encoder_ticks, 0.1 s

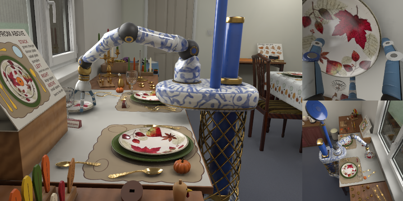R joints -25 71 -48 77 -120 -50 -18, 647 -32 33, 12 -4 -99, -94 31 -13, 142, tips 0 -82 147, 71 40 147, -72 41 146. Torso joints 556. Base. Camera 260 1462 457, 0 -97 -25, -100 0 2
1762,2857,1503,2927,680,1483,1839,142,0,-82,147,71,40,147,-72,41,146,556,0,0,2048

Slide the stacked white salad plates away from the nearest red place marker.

1796,2890,1496,2841,671,1454,1871,133,0,-82,146,68,38,148,-68,38,148,556,0,0,2048
